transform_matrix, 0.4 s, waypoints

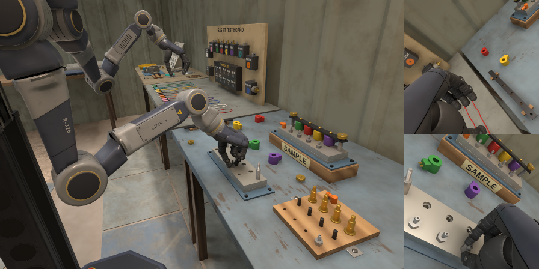R 478 -117 45, 1 0 -100, 100 -9 1, 2, tips 14 34 124, 17 57 125, 6 45 63, -10 42 56, -22 41 51. L 439 347 250, 0 0 -100, -98 18 0, 39, tips 15 -20 124, 21 -75 125, 4 -74 125, -12 -75 122, -27 -77 109. Base. Camera 204 -688 425, 28 87 -41, 94 -33 -5
right matrix: 0.085 0.996 0.009 0.478 0.996 -0.085 -0.001 -0.117 0.000 0.009 -1.000 0.045; gripper: 0.002; thumb: 0.014 0.034 0.124; index: 0.017 0.057 0.125; middle: 0.006 0.045 0.063; ring: -0.010 0.042 0.056; little: -0.022 0.041 0.051
left matrix: -0.179 -0.984 0.000 0.439 -0.984 0.179 0.002 0.347 -0.002 0.000 -1.000 0.250; gripper: 0.039; thumb: 0.015 -0.020 0.124; index: 0.021 -0.075 0.125; middle: 0.004 -0.074 0.125; ring: -0.012 -0.075 0.122; little: -0.027 -0.077 0.109
base: 0.000 0.000 0.000

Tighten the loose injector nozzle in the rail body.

right matrix: 0.367 0.930 0.005 0.477 0.930 -0.367 -0.004 -0.118 -0.002 0.006 -1.000 0.044; gripper: 0.000; thumb: 0.019 0.057 0.115; index: 0.020 0.036 0.116; middle: 0.006 0.044 0.063; ring: -0.010 0.043 0.056; little: -0.021 0.041 0.052
left matrix: -0.179 -0.984 0.000 0.439 -0.984 0.179 0.003 0.347 -0.002 0.001 -1.000 0.250; little: -0.027 -0.078 0.109
